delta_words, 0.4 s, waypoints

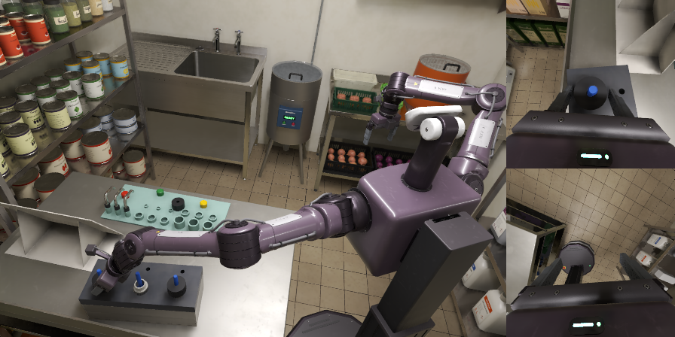R 570 755 1161, 0 100 0, 95 0 32, 110. L -411 944 579, -55 83 12, 22 0 98, 69. Base. Camera 1109, 4 63 78, 100 -6 0

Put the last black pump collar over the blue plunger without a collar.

R right 1 tipaway 0 L right 1 up 55 away 6 tipaway 0 B500500500
